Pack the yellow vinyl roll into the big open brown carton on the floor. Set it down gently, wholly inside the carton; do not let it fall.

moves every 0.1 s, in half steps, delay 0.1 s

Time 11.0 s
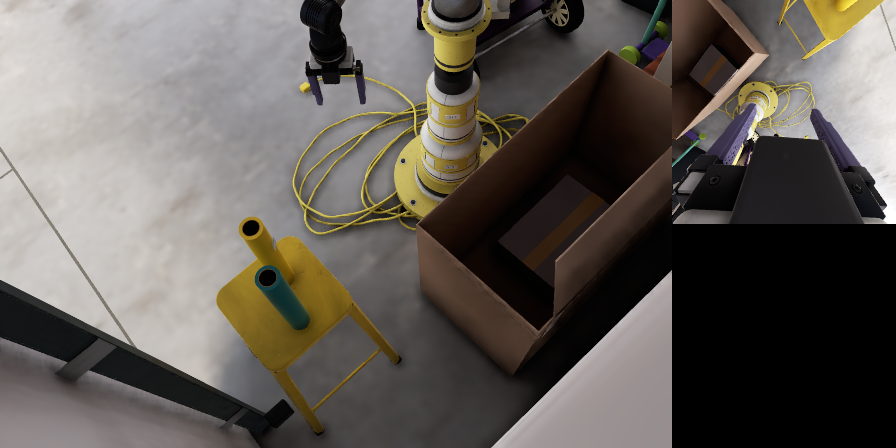C564 R459754439500600500400500507080e501674495

hold
R495500491497502500500
R484502479494506502500
R468504461488510505500
R455506444483516507500
R445508429477520510500
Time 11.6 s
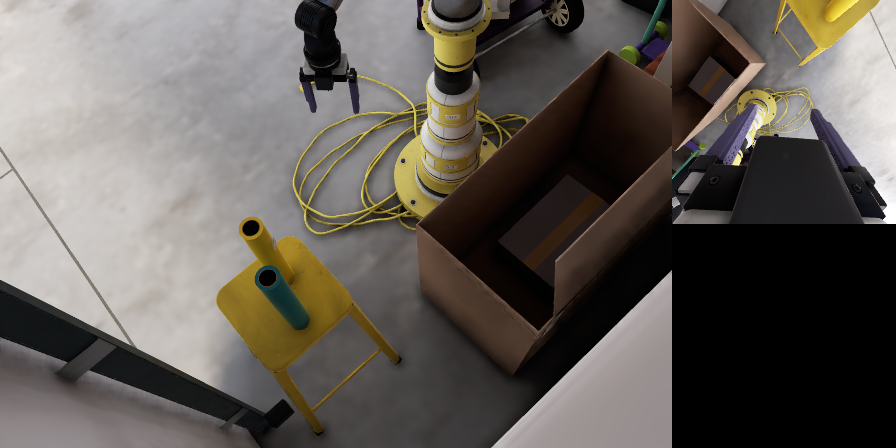C564 R452755431497600492401498515080e498677492

R437508420474522510500
R433508415472524511500
R431508414472524511500
R431508414472524511500
R430510415472524511500
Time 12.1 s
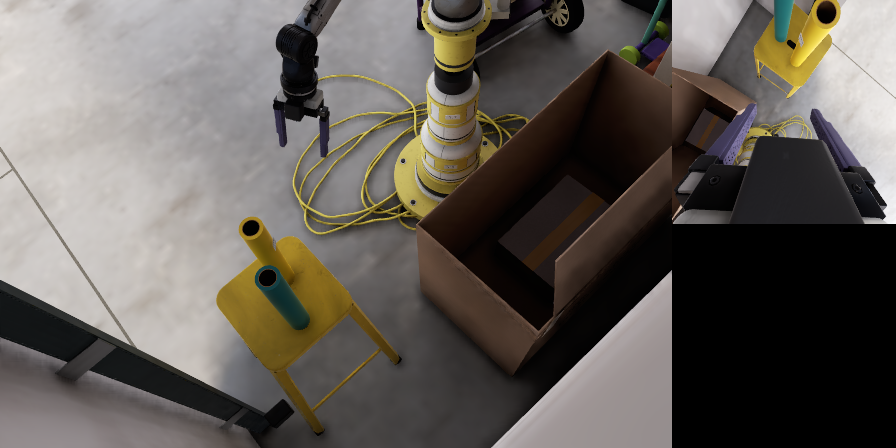C564 R435758408483594470407495537080e490686483

R431514414472524511500
R433516415471524512500
R438520424472522511500
R449522436477518510500
R460522452483514507500
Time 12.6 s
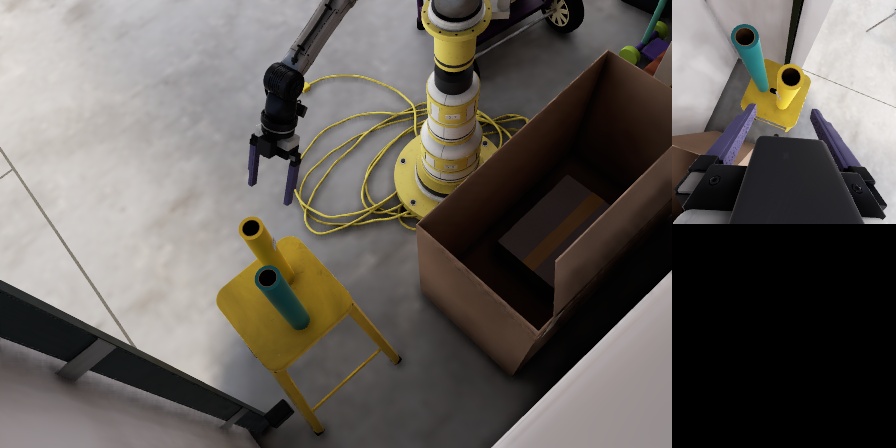C564 R418762387467583454417499556080e482699472

R475518469488510505500
R485512484493506504500
hold
hold
R503502500
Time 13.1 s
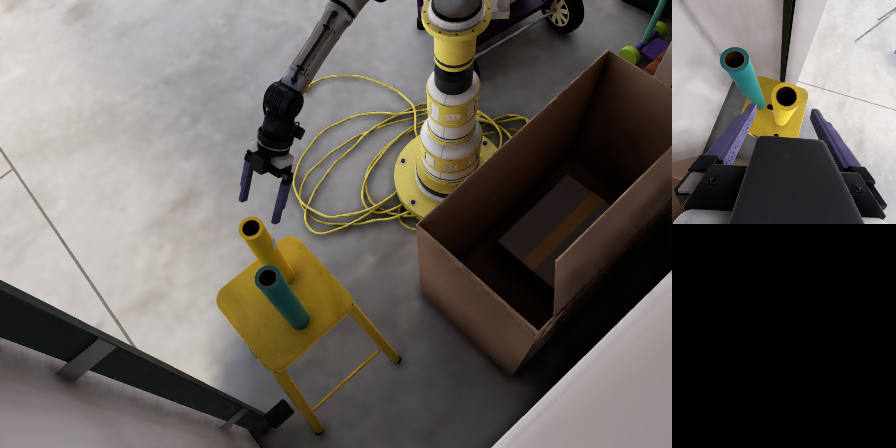C564 R414765382463579451420500561080e481702470

hold
R496508496
R488518489
R483534483
R477542477
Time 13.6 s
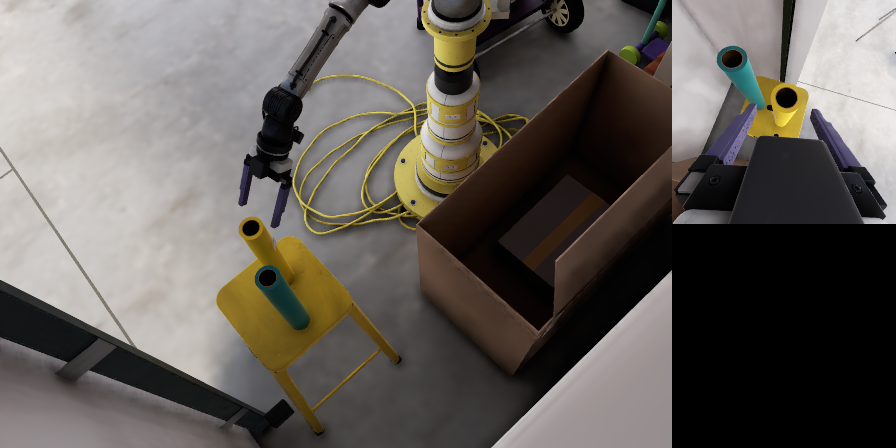C564 R412769380463579451420500561080e479707468

R476546473
R477542475
R483532481
R488522487
R493514493
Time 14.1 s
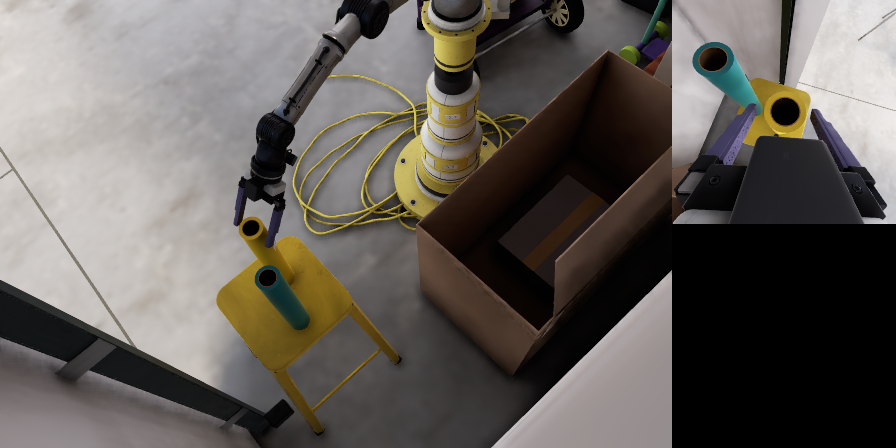C564 R407779374463579451420500561080e474720462

hold
hold
R500500500500500500460
R500500500500500500460
R500500500500500500460
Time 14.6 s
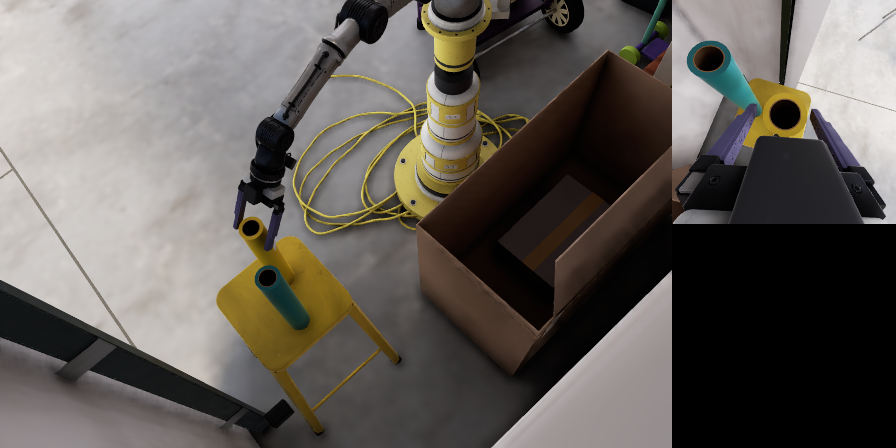C564 R407780374463579451420500561064e474721462

R500498500500500500460
R500500500500500500460
R500500500500500500490
R500500500500500500490
R500500500500500500490
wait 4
R504484499
R513466502
R533448510499498501500
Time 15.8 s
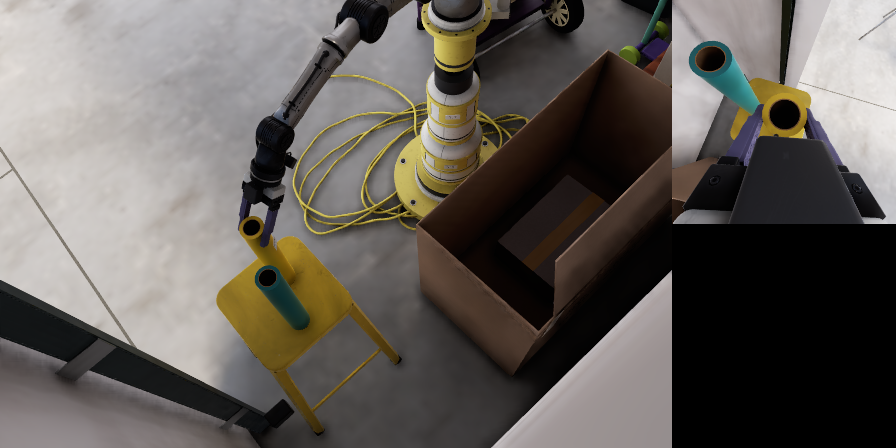C564 R408777374463579451420500561053e475719462

R561448521500494500500
R583456528500492500500
R596472533500492500500
R601484536501490499500
R603490534501488499500
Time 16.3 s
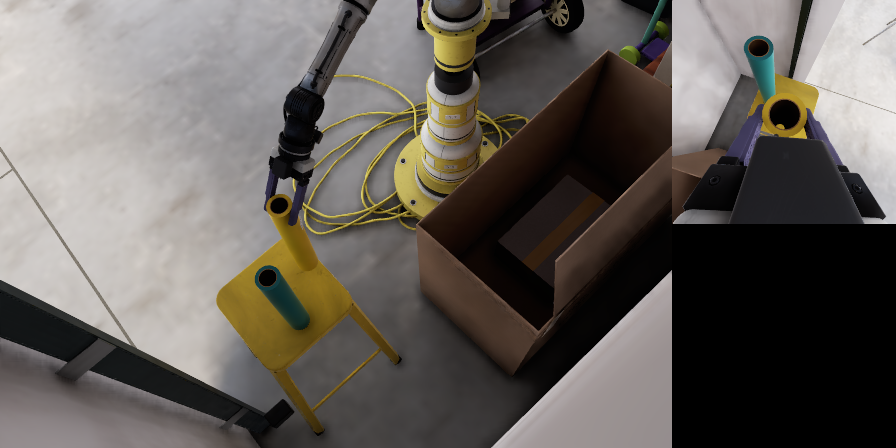C564 R430767382466578448416500555053e489695472

R603496534501488499500
R601500536501488499500
R601500536501486499500
R603504534501486499500
R603506534500486500500
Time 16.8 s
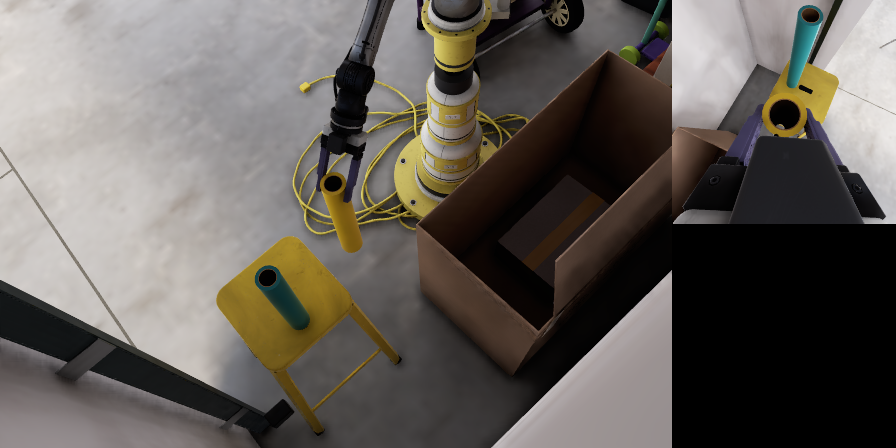C564 R458768392473579445410500544053e503682483

R601508536500486500500
R603510534501484499500
R603514534501482499500
R603518534500482500500
R601522533501482499500
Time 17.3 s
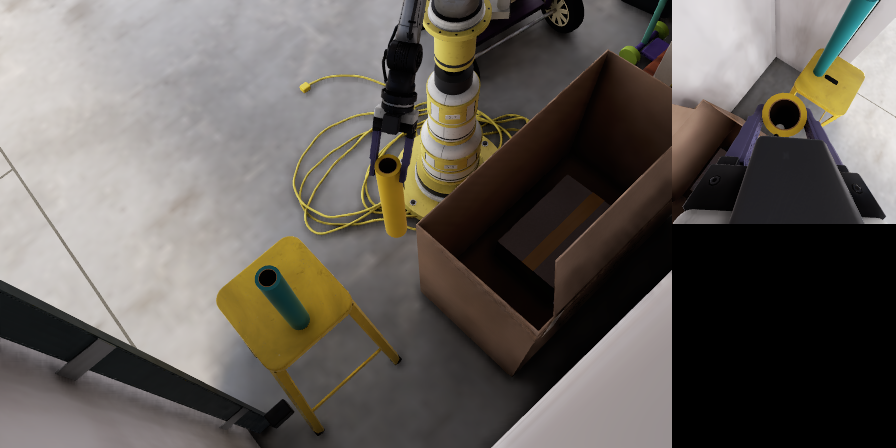C564 R486771402481578441405500530053e515676493

R600526531503480500500
R602530530501478501500
R599540530500480500500e526498499
R596546527501480499500e525500486
R595554525501478499500
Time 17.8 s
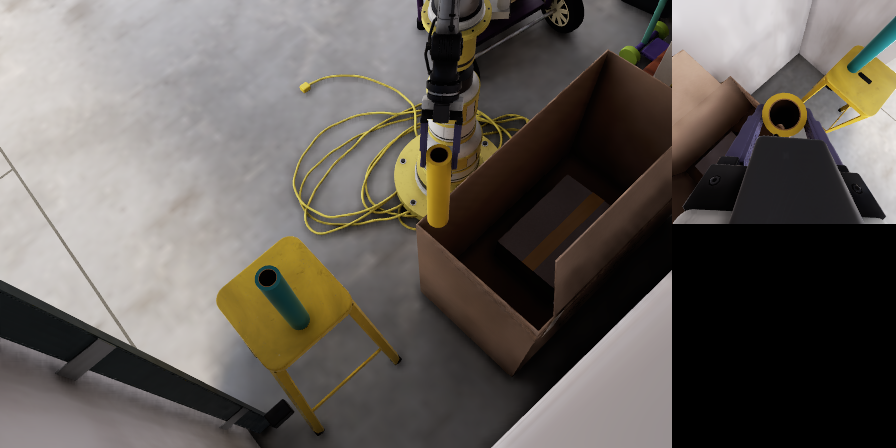C564 R513781410493579439401500512053e522676495

R589560522500478500500
R585568521501480499500
R581574519503480500500
R577578517503480500500
R573578513500482500500
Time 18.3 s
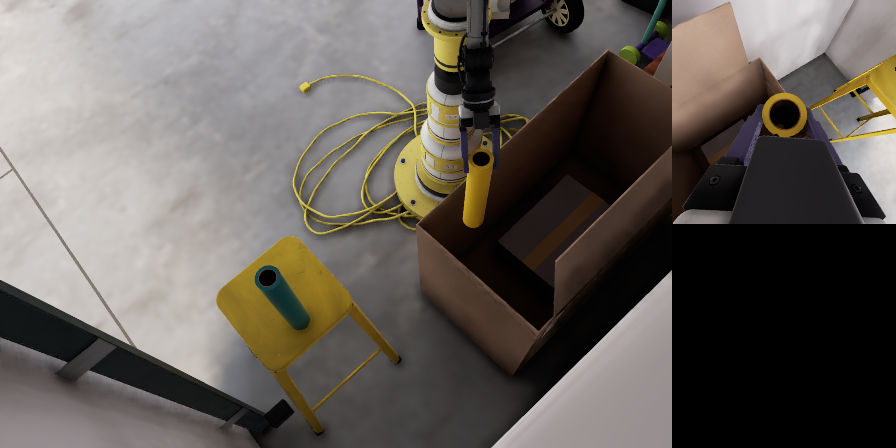C564 R535800415505579439400500492053e530684484

R570580513500482500500
R570580513501480499500
R573578513501480499500
R574576514501482501500
R576576516501480501500
